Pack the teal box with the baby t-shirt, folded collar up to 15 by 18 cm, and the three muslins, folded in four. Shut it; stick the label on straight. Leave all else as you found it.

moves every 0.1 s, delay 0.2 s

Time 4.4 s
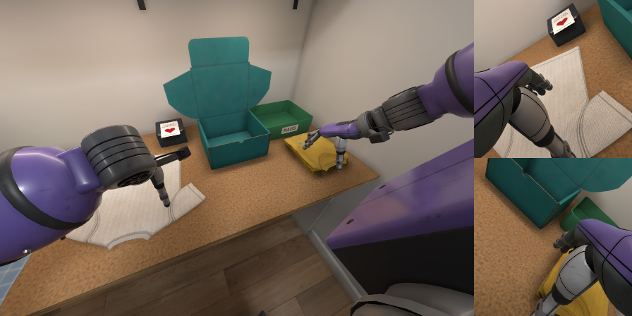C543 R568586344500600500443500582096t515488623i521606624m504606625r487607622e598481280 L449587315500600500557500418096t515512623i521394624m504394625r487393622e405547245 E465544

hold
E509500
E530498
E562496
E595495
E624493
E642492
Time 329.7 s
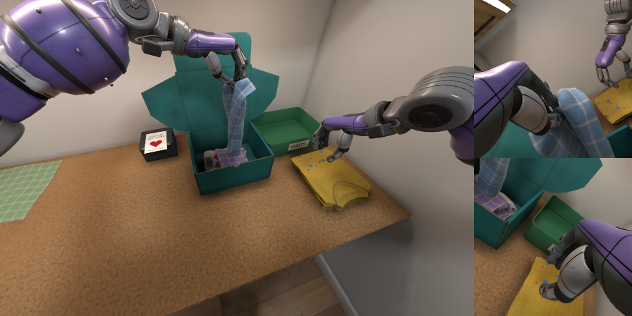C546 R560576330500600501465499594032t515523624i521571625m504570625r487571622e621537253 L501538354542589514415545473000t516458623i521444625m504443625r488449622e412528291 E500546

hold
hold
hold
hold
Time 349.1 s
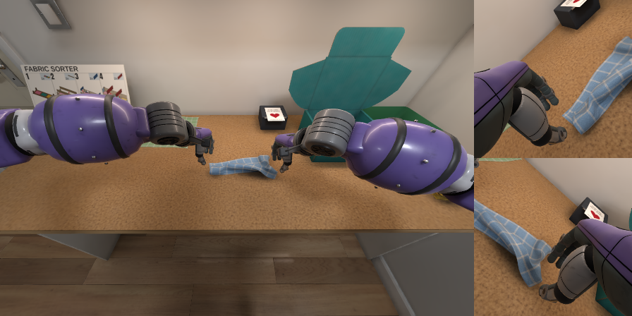C546 R534594336500600502482498598036t515522624i521573625m504572625r487573622e605551274 L474594344501600502479502402036t515479624i521428625m504428625r488428622e402533284 E500546

R500500500 L500500500
hold
L500500500500499500500
L500500500
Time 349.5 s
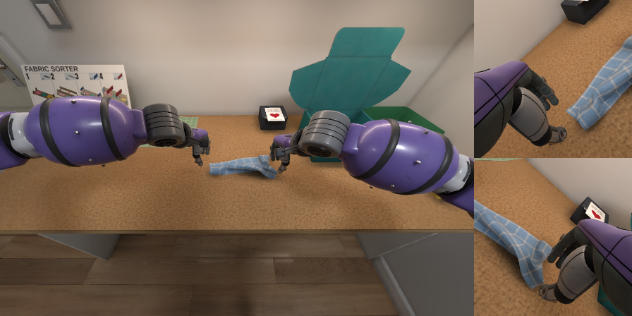C546 R533594337500600501483498598036t515522624i521573625m504572625r487573622e604552275 L472594344501600502482502402036t515479624i521428625m504428625r488428622e401534283 E500546

L505503502500498500500t501498500i500501500r500502500
L513508506499495501500t501493499i500504499m500502500
L518513508499493501500t500496500i500504500m500504500r500504500
L518516508500492500500t500497500i500502500m500501500
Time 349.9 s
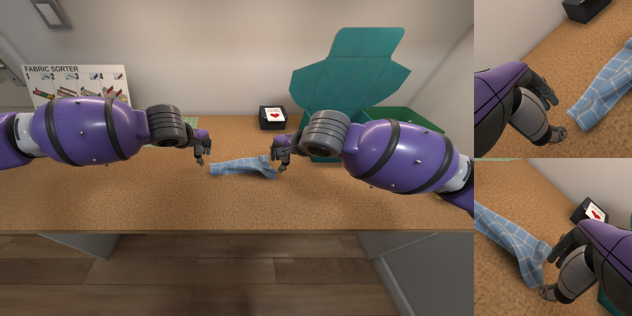C546 R533594337500600502483498598036t515522624i521573625m504572625r487573622e604552275 L473595345501600502485502401034t515478624i521428625m504428625r488428622e402534284 E500546

L515518506500492500500t500500501m500502500e520507513
L512518504500492500500t500498500i500501500
L510520503500494500500t501492498i500505499m500503499
L508522501t500501500i500501500m500501500
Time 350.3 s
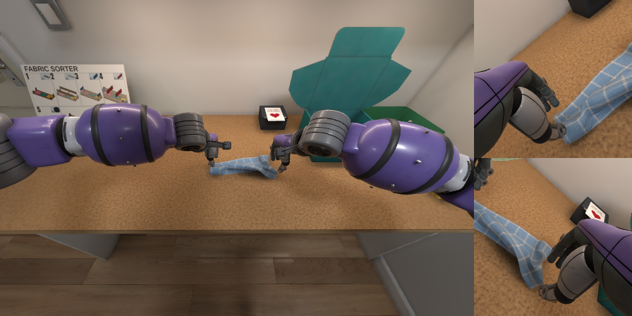C546 R533594337500600501483498598036t515522624i521573625m504572625r487573622e604552275 L480602348500600501496501400028t515474624i521431625m504431625r488432622e411537290 E500546

L505519500
L502512499
L500506500
L500505500
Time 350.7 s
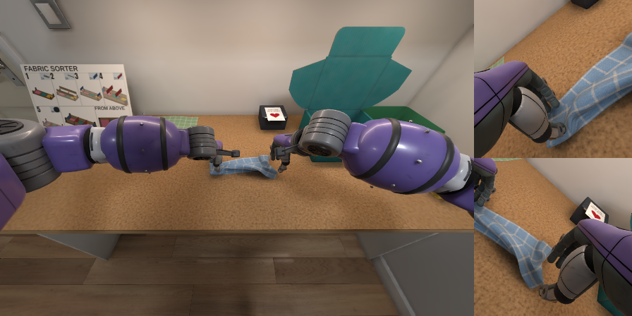C546 R533594337500600502483498598036t515522624i521573625m504572625r487573622e604552275 L483610348500600501500501400026t515473624i521433625m504432625r488432622e416542292 E500546

hold
L500501500
L500500500
hold
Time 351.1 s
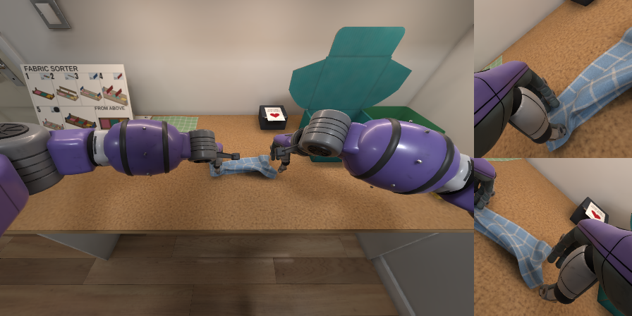C546 R533594337500600502483498598036t515522624i521573625m504572625r487573622e604552275 L483612348500600501500501400027t515474624i521433625m504432625r488432622e416543292 E500546

hold
L500501500
Lt500498500i500501500m500502500r500502500
L500501499t500494499i500502500m500501500r500506500
Lt501489497i500505498m500503499
L500501498t501486496i500508498m500504499r500504500
L500501498t501489497r500502500
L500500498
L500500498i500502500m500502500r500502500
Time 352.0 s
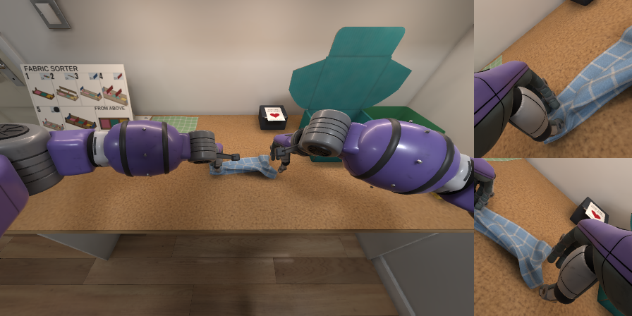C546 R533594337500600502483498598036t515522624i521573625m504572625r487573622e604552275 L483612348500600501500501400013t516464622i521438624m504435624r488438622e416544292 E500546

L500500498t500498500i500502500m500502500r500502500
L500500498t500498500i500503500m500502500r500502500
L500500498t500497500m500502500r500502500
L500500498i499503499m500502499r500502500
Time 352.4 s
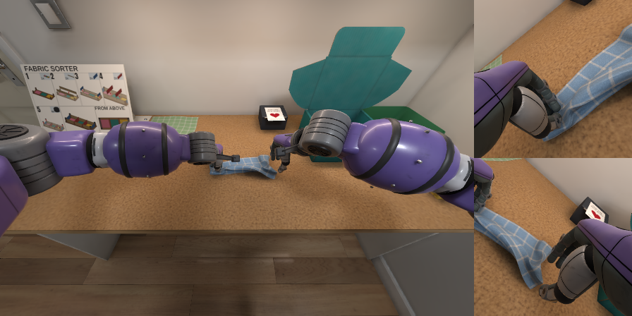C546 R533594337500600502483498598036t515522624i521573625m504572625r487573622e604552275 L483612347500600501500501400003t516458621i521442624m504438624r488440622e416544292 E500546

Lt500497499i499503499m500503499r500503500
Lt500496499i500504499
Li500504499m500502500
L499500499
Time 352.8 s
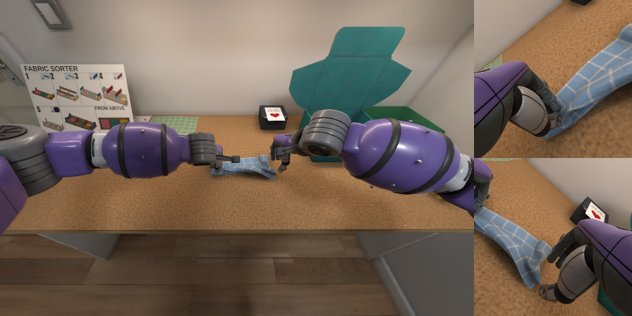C546 R533594337500600502483498598036t515522624i521573625m504572625r487573622e604552275 L483612346500600501500501400000t516457621i520443624m504441623r488442622e415544292 E500546

Li500505499r500501500
L500500499t500496499m500501500
Lr500502500
Lt500495498i499505498m500502500
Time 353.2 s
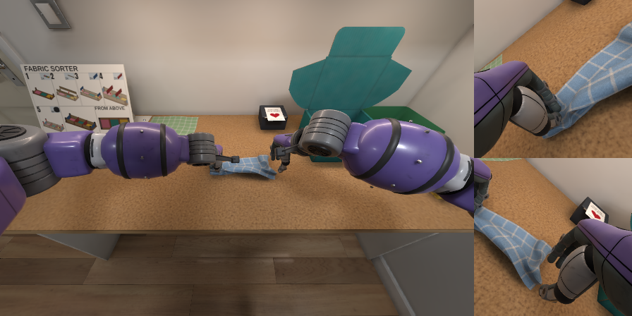C546 R533594337500600502483498598036t515522624i521573625m504572625r487573622e604552275 L483612346500600501500501400000t516457621i521443624m504443624r488444622e415544292 E500546

Lt500494498i499506498
Lr500501500
hold
Lm500502500
Li500507498
Lr500501500
Lt500493498
hold
L500501500m500502499r500501500
Lt500492497i500508497
Lm501503499
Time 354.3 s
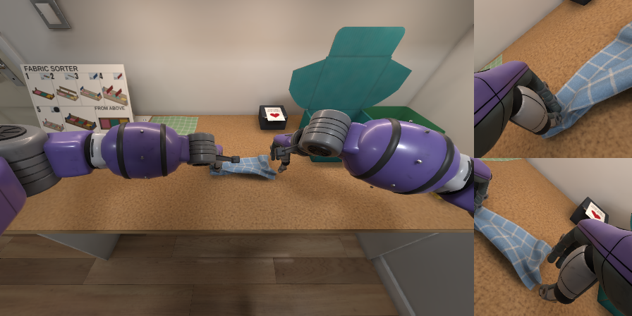C546 R533594337500600502483498598036t515522624i521573625m504572625r487573622e604552275 L483612346500600501500501400000t516456622i521443625m504444624r488448622e415544292 E500546

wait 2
L500498499m500503499
L500494498
L501491496501500500500
L501488495502500500500
L500488493504500500500e496493499
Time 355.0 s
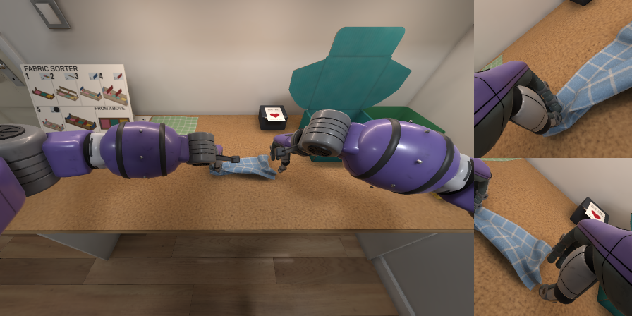C546 R533594337500600501483498598036t515522624i521573625m504572625r487573622e604552275 L483611345500600501500501400000t516456622i522443625m504445624r488448622e415544292 E500546

L500488492505500500500
L500491492505500500500r500501500
L500494494504500500500
L500497497
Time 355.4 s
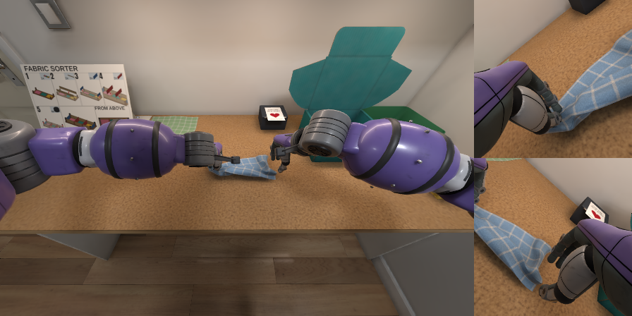C546 R533594337500600501483498598036t515522624i521573625m504572625r487573622e604552275 L483606343500600506500506400000t516456622i522444625m504445624r488448622e413541291 E500546

hold
hold
hold
L500503502498500500500
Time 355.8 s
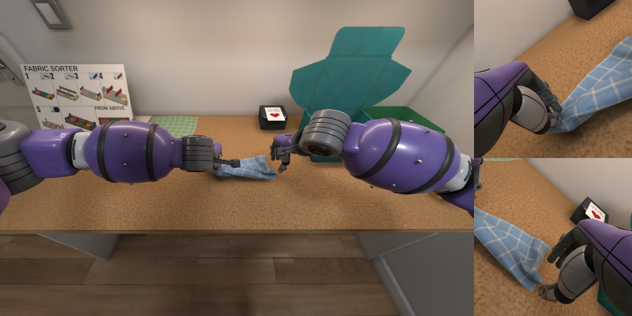C546 R533594337500600502483498598036t515522624i521573625m504572625r487573622e604552275 L483604341500600510500510400000t516456622i522444625m504445624r488449622e412541290 E500546

L500506505497500500500
L500508507495500500500
L499510508494500500500
L499511509
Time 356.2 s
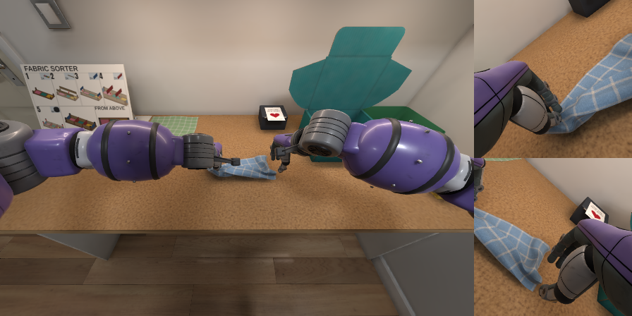C546 R533594337500600502483498598036t515522624i521573625m504572625r487573622e604552275 L483606342500600506500506400000t516456622i522444625m504445624r488449622e413541291 E500546

L499511508498500500500
L500508505
L499506504i499507498
L500503504t500496499i499505499m500500499r500498500
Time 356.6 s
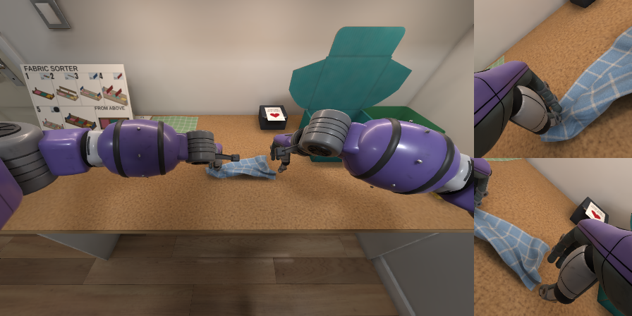C546 R533594337500600502483498598036t515522624i521573625m504572625r487573622e604552275 L483610346500600501500501400000t516456622i522444625m504445624r488449622e415543292 E500546

L500501504t500504501i499500500m500497501r500494500
L500500503t499511502i500494500m500493501r500491500
L500500503t500509502i500496500m500496501r500494500
L500500503t500513501i500492500m500493500r500491500
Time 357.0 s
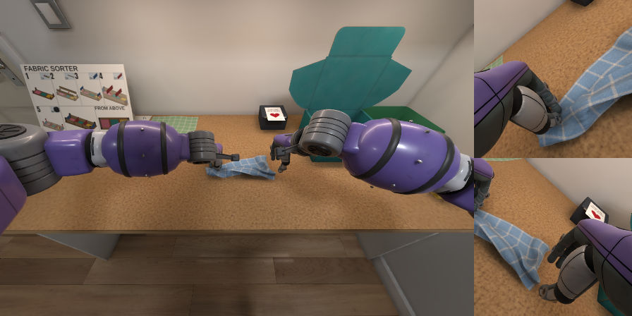C546 R533594337500600502483498598036t515522624i521573625m504572625r487573622e604552275 L483611347500600501500501400000t515458623i521444625m504444625r488445622e415544292 E500546

L500500503t500508500i500498500m500498500r500497500
L500500503t500508500i500493500m500493500r500493500
L500500503t500504500r500495500
L500500502t500502500
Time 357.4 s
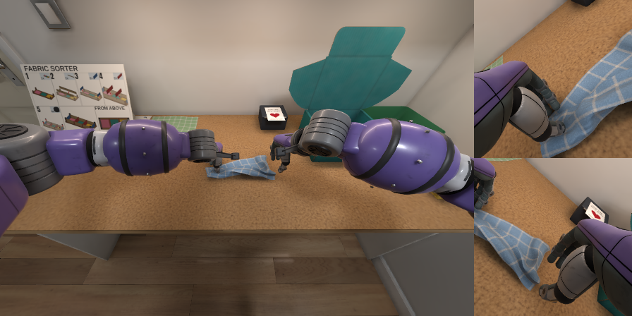C546 R533594337500600502483498598036t515522624i521573625m504572625r487573622e604552275 L483611348500600501500501400019t515472624i521437625m504437625r488437622e416544292 E500546

L500499501
L500494500e500493501
L500489500t500498500i500501500m500502500r500502500
L500485501t500497500i500501500m500501500r500505500
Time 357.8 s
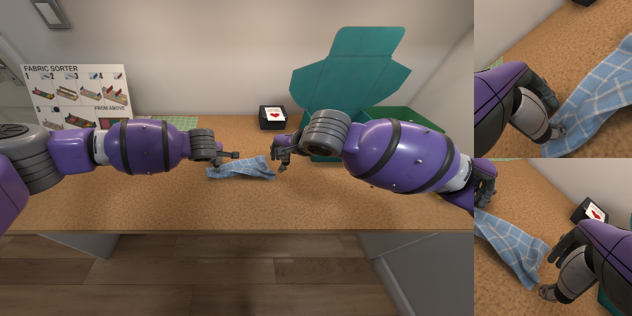C546 R533594337500600502483498598036t515522624i521573625m504572625r487573622e604552275 L483611349500600501500501400027t515474624i521432625m504432625r488432622e416544292 E500546

L500485502t500492499i500503500m500502500
L500490503t499500500i500499500m500499500r500501500
L500497501t500496499i500502500m500502500r500502500
Lt500503500i500501500m500501500r500498500
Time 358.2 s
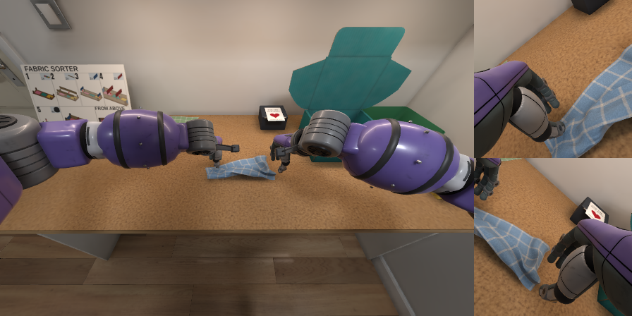C546 R533594337500600501483498598036t515522624i521573625m504572625r487573622e604552275 L483605350500600501500501400020t515469624i521434625m504434625r488436622e416540293 E500546

Lm500501500
L501500500t500500501i500501500m500502500r500501500
L509502499497496500500t500499500i500500501m500501500r500502500
L517504499495491499500t501494499i500502500m500502500r500504500
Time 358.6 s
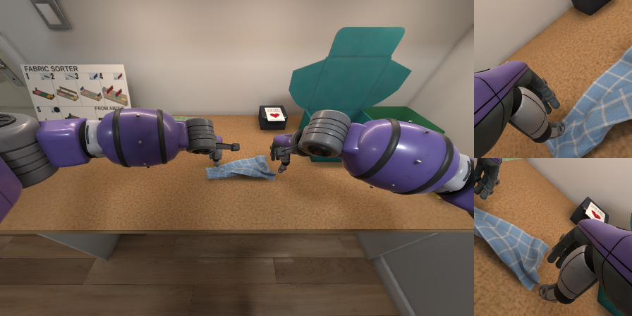C546 R533594337500600501483498598036t515522624i521573625m504572625r487573622e604552275 L483605350500600501500501400021t515471624i521435625m504435625r488435622e416540293 E500546

L518506499493489499500t500497500i500504500m500504500
L513508499493490500500i500502499m500501500
L506510500496493500500t500494499i500504499m500502499
L502513500498496500500t500501500i500500501m499500500e507504502
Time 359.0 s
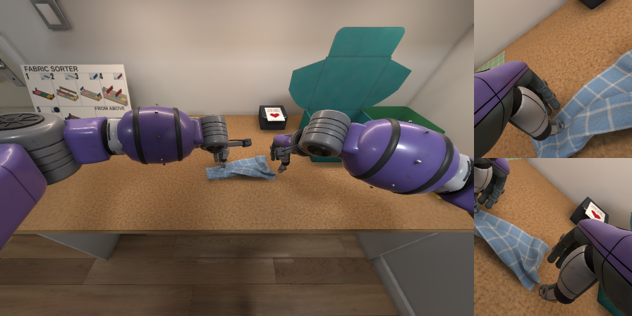C546 R533594337500600502483498598036t515522624i521573625m504572625r487573622e604552275 L489607349501600493512493401014t515467624i521438625m504438625r488439622e422541296 E500546

L500512500t500497499i500502500m500502500r500504500
L500509500t500502501i500500501m500501501r499500500
L500505500t500498500i500502499m501500500r500504500
Lt500493498i500504498m500501499
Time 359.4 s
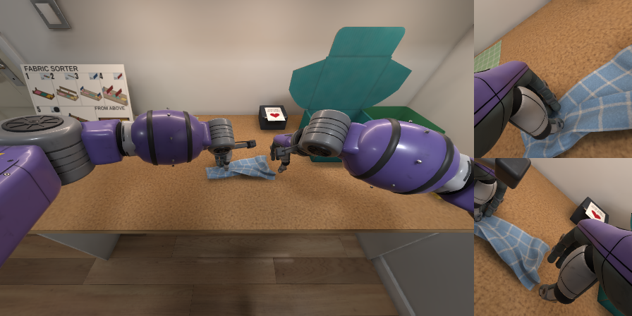C546 R533594337500600502483498598036t515522624i521573625m504572625r487573622e604552275 L490611349502600490517490402011t515465623i521439625m504439625r488441622e427543297 E500546

Lt501491497i500505498m500502499r500504500
Lt500495499i500503500
Lt500498500
Lt500501500
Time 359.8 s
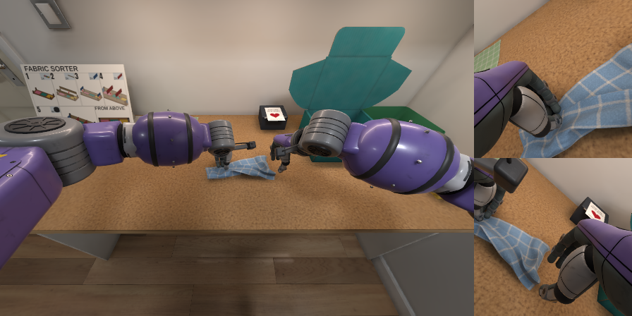C546 R533594337500600502483498598036t515522624i521573625m504572625r487573622e604552275 L490612349502600491517490402001t516458622i521444623m504441624r487444622e427544297 E500546

Lt500501500
L500501498501500500500t500503501i500498500m500499500r500498500
L500501497502500500500t499507502i500495501m500497501r500495500
L500501496502500500500t499512502i500491501m500493501r500490500
L500501496502500500500t500508501i500494501m500496501r500494500
